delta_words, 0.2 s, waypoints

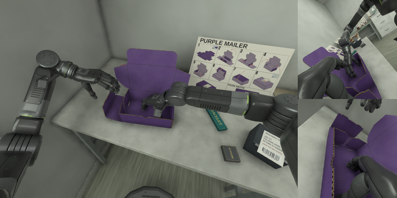R 12 528 380, -1 100 1, -79 -2 62, 80, tips 15 -1 125, 21 94 125, 4 94 125, -12 95 122, -27 95 107. L -189 394 384, 42 91 -4, -90 42 10, 96, tips 15 12 123, 21 -106 124, 4 -106 125, -12 -107 122, -28 -104 102. Base. Head 3 44. Camera 545, 0 74 67, 100 0 0

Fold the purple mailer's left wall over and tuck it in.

R away 1 tipaway 0 close 7t502506501i500500500r500500500l500501500 L left 2 down 27 away 2 tipnear 1 tipright 4t500500501i500500500m500500500r500500500l500500500
